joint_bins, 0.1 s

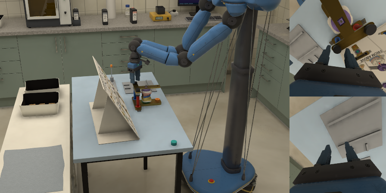R joints 10 20 88 0 -108 3, 542 -297 81, 0 0 -100, 23 97 0, 46. L joints -23 38 69 0 -108 -22, 603 -2 149, -1 1 -100, 70 71 0, 46. Torso joints 789. Base. Camera 930 2182 1065, -16 -89 -42, -98 17 0

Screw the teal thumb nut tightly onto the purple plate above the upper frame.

128 128 128 128 128 128 124 132 127 132 128 125 126 124 128 128 128 128
